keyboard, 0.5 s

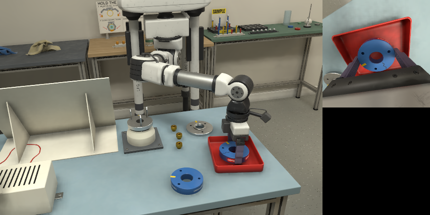R 219 560 783, 0 100 1, 1 1 -100, 95. Base. Camera 588, -2 45 89, 100 4 0

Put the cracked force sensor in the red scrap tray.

> f8 z15
